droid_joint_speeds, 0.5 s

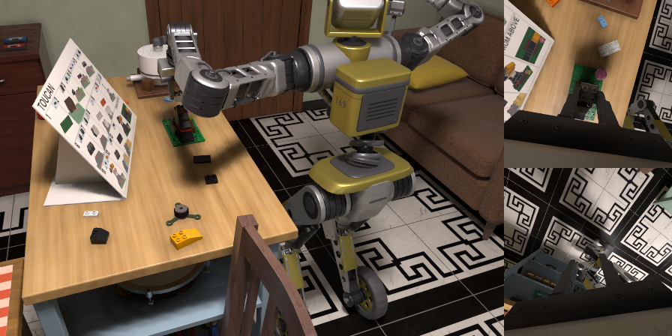R joints 122 77 -81 127 -57 116 -72, 270 -300 1026, 0 0 -100, -76 -65 0, 42. L joints 73 127 -59 134 -74 75 8, 251 433 941, 34 -1 -94, -4 -100 0, 31. Torso joints 295. Base. Camera -911 737 1509, 74 -35 -57, -41 -91 2

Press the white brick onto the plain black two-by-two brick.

[0.01, 0.03, -0.05, 0.04, -0.03, -0.04, -0.01, 0.62, -0.28, -0.23, 0.10, 0.08, -0.29, 0.14, 0.27, 0.83, 0.014, 0.000, 0.000, 0.000]
